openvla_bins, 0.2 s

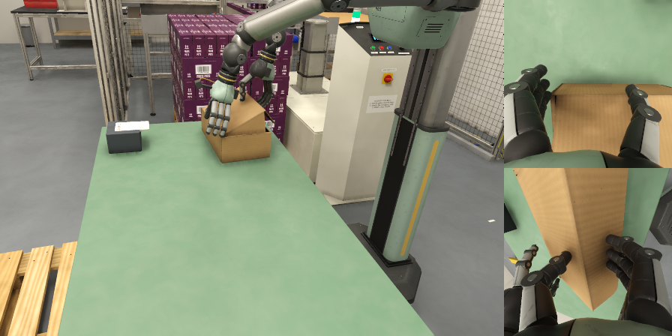R -1 -249 1342, -35 87 35, 89 19 41, 53, tips 0 -35 145, 23 35 146, 0 36 146, -23 37 146. L -136 -152 1232, -35 85 39, -29 -50 82, 120, tips 0 70 145, 23 -68 146, 0 -68 147, -23 -68 146. Base. Camera 587, 4 -88 -48

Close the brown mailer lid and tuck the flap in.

128 128 128 128 128 128 104 128 128 128 128 128 128 128 128 128 128 130 128 120 135 145 111 133 142 243 128 128 128 128 128 128 128 128 128 128 128 128 128 128 128
